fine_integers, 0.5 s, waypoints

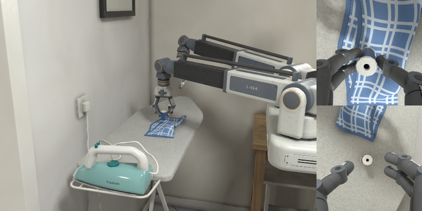R 631 -433 1043, 13 45 -88, 95 19 24, 45, tips 0 -32 146, 12 31 147, -12 30 147. L 632 -220 944, 1 -10 -99, -100 -1 -1, 21, tips 0 18 145, 12 -19 147, -12 -21 146. Camera 209 1355 1451, 27 -92 -28, -96 -28 0
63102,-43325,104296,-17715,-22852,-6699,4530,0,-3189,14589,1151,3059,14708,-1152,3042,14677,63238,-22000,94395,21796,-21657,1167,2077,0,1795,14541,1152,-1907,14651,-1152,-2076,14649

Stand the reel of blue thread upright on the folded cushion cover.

63108,-43267,104317,-17670,-22872,-6740,4537,0,-3204,14586,1151,3071,14701,-1152,3054,14670,63088,-21911,93642,21769,-21630,1121,621,0,894,14231,1151,-1216,14456,-1151,-1252,14381
